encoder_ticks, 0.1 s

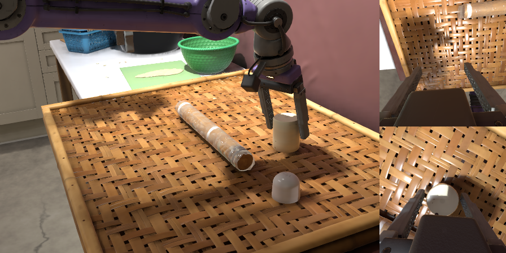R joints 4 63 90 9 67 -28, 748 -197 75, 27 11 -96, 38 -92 0, 68. L joints -4 21 98 -1 82 4, 518 136 209, 0 0 -100, 0 -100 0, 80. Torso joints 285. Camera 279 -922 434, 32 87 -38, 93 -36 -5
2091,2762,3075,2147,2808,1725,68,1999,2290,3162,2041,2982,2097,80,285

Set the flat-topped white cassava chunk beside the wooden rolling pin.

2089,2779,3077,2146,2808,1726,68,2000,2290,3163,2041,2982,2097,80,285
